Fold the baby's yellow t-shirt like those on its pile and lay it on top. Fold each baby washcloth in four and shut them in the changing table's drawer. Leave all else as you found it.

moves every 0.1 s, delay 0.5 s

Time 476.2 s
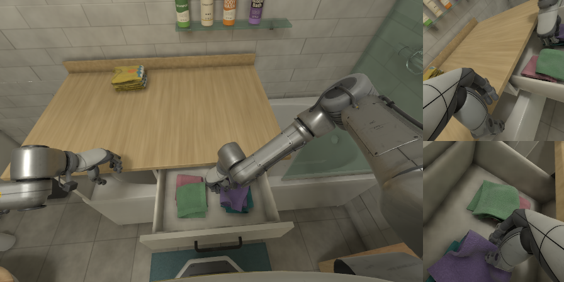C552 R513690332540592496409540509008t517539634i525563635m506563636r489560632e583578337 L414651328498600496451495413039t514477635i525421635m507421635r488421631e348555256 E495552

R498500499501500505500t499497500i500504500m500504500r500505500
R499500499500500505500t500499500i500501500m500501500r500502500
R499500500500500505500t499496500i500504500m500505500r500505500
R498500500501500505500t500499500i500501500m500501500r500501500
R497500500501500505500t499496500i500504500m500504500r500504500
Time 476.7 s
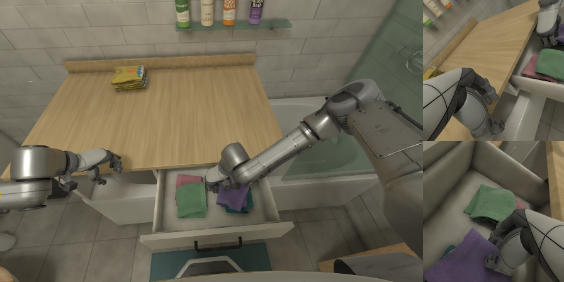C552 R512690333533595497406533509021t515532634i525568635m506569635r489568631e587580335 L414651328498600496451495413039t514477635i525421635m507421635r488421631e348555256 E495552

R496499500501500506500t500499500i500501500m500501500r500501500
R493496500501500509500t499496500i500504500m500504500r500504500
R491491500501500512500t499494500i500506500m500506500r500506500
R492478500501501510500
R496467500t500499500i500501500m500499500r499500500e511478503
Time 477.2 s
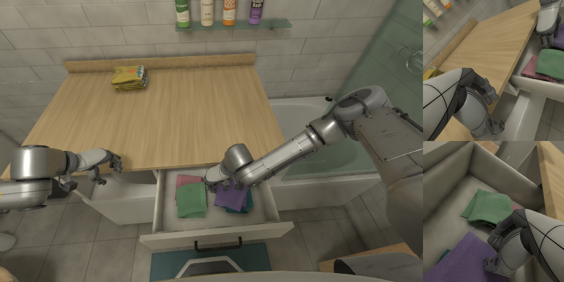C552 R510690333524597498403524509027t515529634i525572635m506573635r489573631e592583332 L414651328498600496451495413039t514477635i525421635m507421635r488421631e348555256 E495552

R500461497500501500500t500499500i500501500m500501500r500501500e507465509
R503460496500502497500i499500500m500501500r500500501
R507462493499502496500i500501500m500501500r500501500
R510463491499502496500t500501500i500499500
R514465489499502496500t500501500
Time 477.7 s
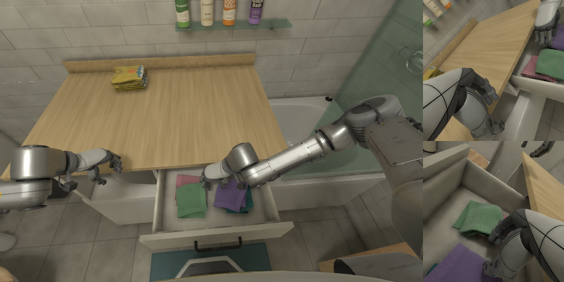C552 R505683333510600499401510510041t514522634i525579635m507579635r489580631e599586328 L414651328498600496451495413039t514477635i525421635m507421635r488421631e348555256 E495552

R515468488499502496500
R511480491
hold
hold
hold
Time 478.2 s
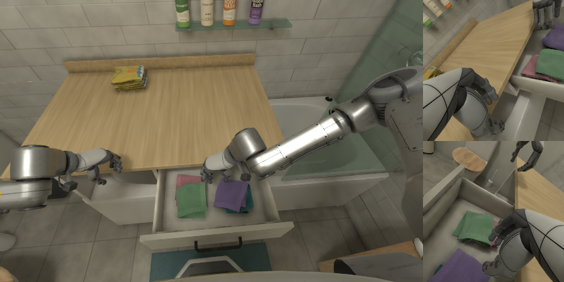C552 R508663331514599498402514513040t514523634i525579635m507579635r488580631e603570331 L414651328498600495451495413039t514477635i525421635m507421635r488421631e348555256 E495552

hold
R502501491501504501500t500501500r500499500
R502501483502508503500t500502500i500498500m500498500r500498500
R503502477502511504500t500504500m500499500r500497500
R503503476502512505500t501508498i500495499m500497499r500497500
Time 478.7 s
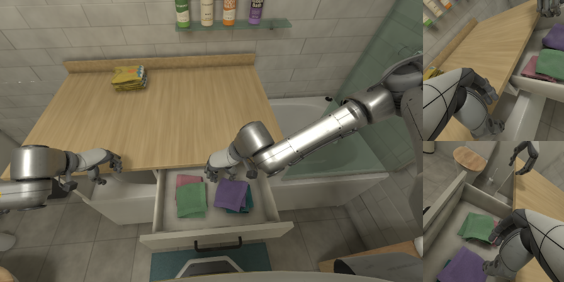C552 R512656328517598497403517515039t514523634i525578635m507579635r488580631e606562331 L414651328498600495451495413039t514477635i525421635m507421635r488421631e348555256 E495552

R503504475502512505500t500501500i500498500m500497500e516530481
R503504474502513505500t500503500i500498500m500499500r500497500e514530480
R502504473502514505500t499497501i500501501r500499500
R502505471502514505500t500502500i500497500m500497500r500497500
R503505470502515505500t500504499m500498499
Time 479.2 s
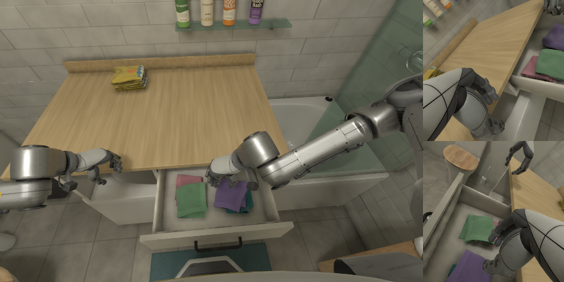C552 R512656321513599497404513526035t515526634i525576635m507578635r488577631e610570327 L414651328498600496451495413039t514477635i525421635m507421635r488421631e348555256 E495552

R503505470503515505500t501511497i499493498m500496499r500496500
R503506470504516505500t500501500i500498500m500498500r500498500e502536475
R503506469505516506500t500500501i500498500m500497501r500497500e494527485
R502506469506516506500m500497501e491530483
R502507468506515505500t500502500m500499500r500496500e491539471
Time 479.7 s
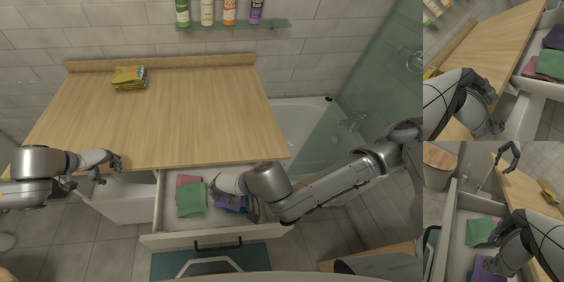C552 R513658308504600499413504548029t515528634i525573635m506574635r488574631e618588315 L414651328498600496451495413039t514477635i525421635m507421635r488421631e348555256 E495552

R503508468506516505500t501514496i499492498m500496498e492545460
R503508469507516505500t500501500i500499500m500497500e491543456
R502509471507516505500t500500501i501498501m500496501r500498500e489539456
R500511474507515505500t499497502i501500501m500497501r500497500
R500515476507515504500t500499501i500499500m500499500
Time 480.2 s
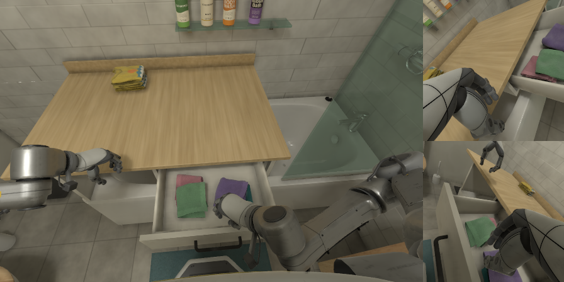C552 R513659294494600507430491571021t516533634i524569635m506570635r488569631e618606303 L414651328498600496451495413039t514477635i525421635m507421635r488421631e348555256 E495552

R499518477508514503500t500507498i499496499m500497499r500497500
R499523479509513503500t500500501i500499500m500499500r500499500e484524463
R498528481509512503500t500503500i500497500m500496500r500497500e486520461
R498532486508512503500t500499500i500501500m500499500
R497533490507512503500t501509497i499495499m500497499r500495500
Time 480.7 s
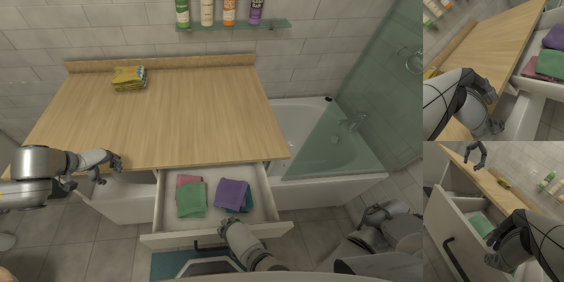C552 R514663280489597521454476585012t516537634i525565635m506565635r488565631e613627281 L414651328498600496451495413039t514477635i525421635m507421635r488421631e348555257 E495552

R496533495507510502500t500500501i500500501m500499500r500499500e487512466
R497534498506509501500t500501501i501498501m500496501r500497500e488510468
R498535499505508501500t500500502i501497501r500496500
R498533499504507501500t501504500i500495500m500495500
R498522500503504501500t501505500i500494500m500496500
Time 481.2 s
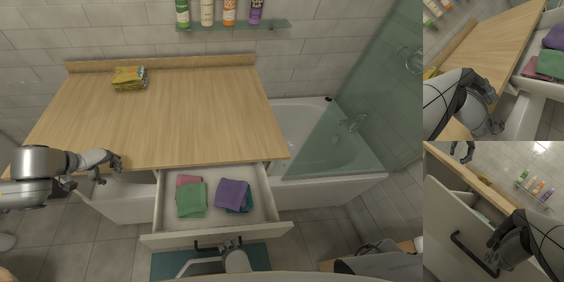C552 R513676271490592538476461589007t517540634i524563635m506562635r489561631e607638261 L414651328498600496451495413039t514477635i525421635m507421635r488421631e348555257 E495552

Rt501510497i499494498m500496499
R501502501t502521491i497487494m500493496
Rt502519493i497489495m500494497
Rt501515494i498490496
Rt501505498i500495498m499498500
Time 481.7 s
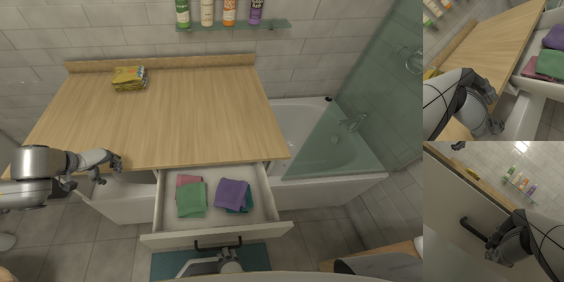C552 R511692271495588548490452587000t517544634i525558636m506557636r489556631e599644248 L414651328498600496451495413039t514477635i525421635m507421635r488421631e348555257 E495552

R500502501t500500499i500497499m499500500
R500502502
hold
hold
hold
R499505505501501500500
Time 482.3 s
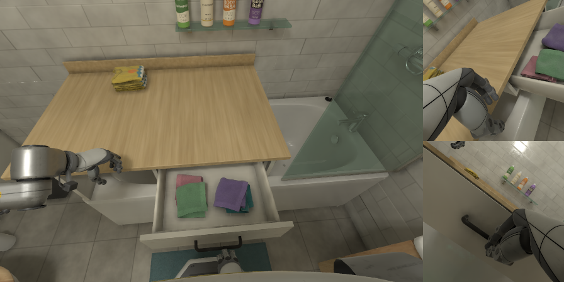C552 R511693271494587548490451587000t518548634i525557636m507554635r489555631e598644247 L414651328498600496451495413039t514477635i525421635m507421635r488421631e348555257 E495552

R496509510502502500500m500499500
R495508513
R495504514e495502509
R495504519t501504499e496501513
R494504524e496501515
R494504529500500500500e497499517
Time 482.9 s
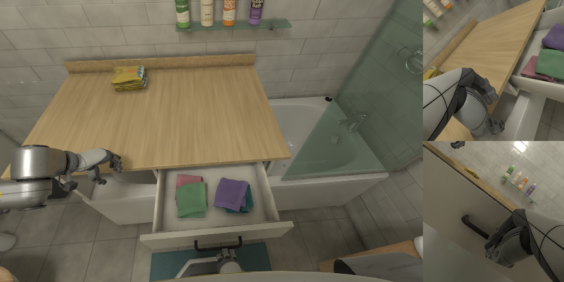C552 R511693271495587549491451587000t518546633i525556636m506554635r489555631e598644247 L414651328497600496451495413039t514477635i525421635m507421635r488421631e348555257 E495552

R494504532m501508504e498499519
R495504535500499500500t501504499i499498500m500508504e499498521
R496504537i499497499e500497522
R496504539501499501500e500496523
R497504540t501504498m500509504e500496523
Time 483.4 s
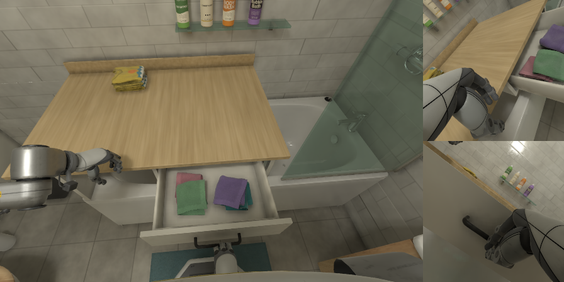C552 R508694279496586551493449586000t517544634i525555635m506546631r489554631e594645251 L413650329497600496451495413039t514477635i525421635m507421635r488421631e348555258 E495552

R497503540501499500500e499496523
R497503541e499495523
R496503541e499494523
R497503540500499501500e499494523
R497503539501499501500e498494523
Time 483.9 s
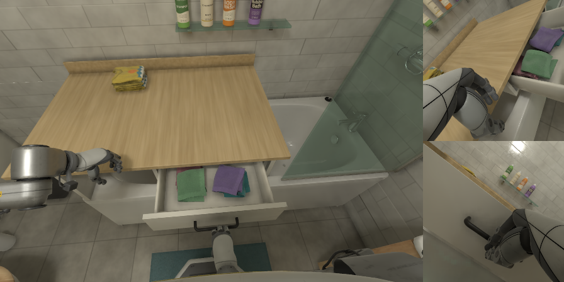C552 R506695293496585552493448585000t517543634i525555635m505546631r489554631e593645259 L414650329497600496451495413039t514477635i525421635m507421635r488421631e348555258 E495552

R497503539e497495522
R497503538501499500500e497495521
R497503536m499510504e497494519
R497503533t501503498e497494518
R498503531500500500500e497494517
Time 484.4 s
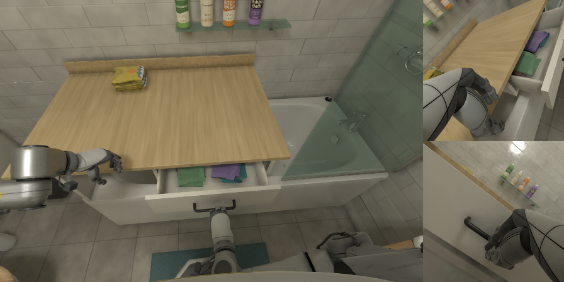C552 R505695310496584554493446584000t517543634i525554635m505546631r489554631e592643269 L414651329497600496451495413039t514477635i525421635m507421635r488421631e348555258 E495552

R499503528t501503499
R499503525
R500503518500499501500
Rm499511505
R501502506
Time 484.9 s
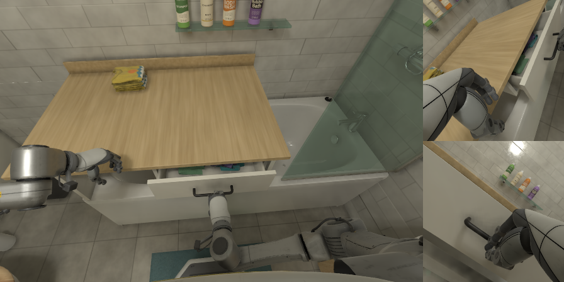C552 R503695325495583555493445583000t517543633i525554635m505546630r489553631e590641277 L414650329497600496451495413039t514477635i525421635m507421635r488421631e348555257 E495552

hold
R501502506
R500503511
R500503516
R500503519
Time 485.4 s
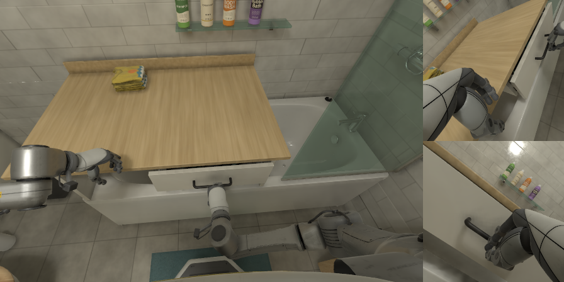C552 R502695333495583556493444582000t517543633i525554635m505546630r489554631e589640281 L414651328497600496451495413039t514477635i525421635m507421635r488421631e348555257 E495552

R500502519
R500502519
R500503517
R500503514e499495511
R501502511
R501502509
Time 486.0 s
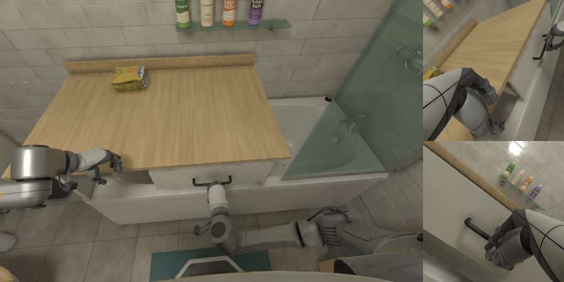C552 R502695336495583556493444582000t517543633i525554635m505546630r489554631e589640282 L414650329497600496451495413039t514477635i525421635m507421635r488421631e348555257 E495552

Rt501502499
hold
hold
R502502497t500502499i500499500m498512506r500503501 L501501500t500501500i500499500m500499500r500499500
R504502486t500498499i500502500m498515506r500505501 L501501498m499500500r501500500
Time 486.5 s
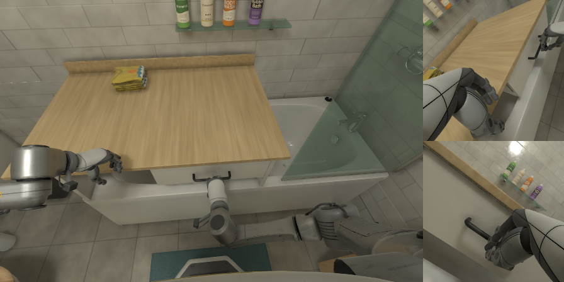C552 R502695341495583556493444582000t517543633i525554635m505546630r489554631e588638285 L414651328497600496451495413039t514477635i525421635m507421635r488421631e348555257 E495552

R505501478498499499500t499491500i501510501m498517505r500508501 L501501496t500503500i500498500m500498500r500498500
R506499473t499493501i501507501r500505500 L502500495t500501500i500499500m500499500r500499500
R506498473498500500500t499493501i500507500m500508501r500505500e509501490 L502500494t500503500i500497500m500497500r500497500
R507498474i499504499m500506500r500505500e509501491 L501500493t500501500i500499500m500499500r500499500
R507498475499500500500t499494500i499507499m501507500r500505500e510501490 L501500493t499504500i500497500m500496500r500496500
R507498475498500500500t500498500i500504500m501503499r500505500e510501488 L502500493t500501500i500499500m500499500r500499500
